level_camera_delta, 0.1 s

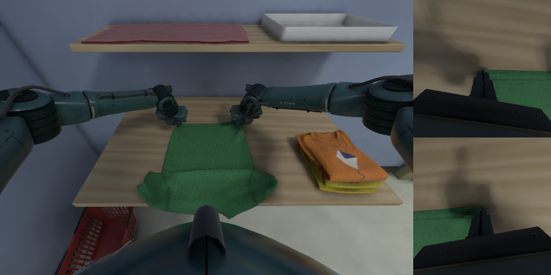R 144 451 549, -7 88 47, 99 -1 16, 3. L -126 454 546, 8 88 46, 99 0 -17, 4. Base. Head 0 45. Camera 1259, 0 71 71, 100 0 0

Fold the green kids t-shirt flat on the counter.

R501501510503499501502 L500499511503501499496 B500500500
